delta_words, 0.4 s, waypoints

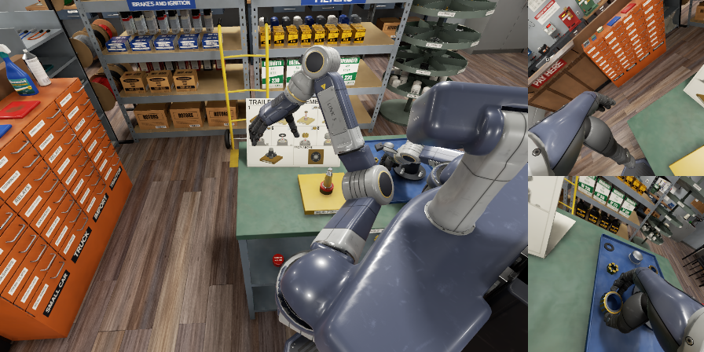R 491 773 837, -11 99 3, 28 0 96, 40, tips 15 18 124, 24 73 125, 6 73 125, -10 41 57, -22 41 52. L 25 438 630, 8 99 7, 100 -8 -2, 96, tips 15 12 123, 21 -106 124, 4 -106 125, -13 -107 122, -28 -104 102. Base. Camera 813, -1 69 73, 100 2 0

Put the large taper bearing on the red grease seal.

R left 5 up 42 near 2 close 15t503524495i499489498m500488497r500501499l500500500 L right 0 tipaway 0 B500500500
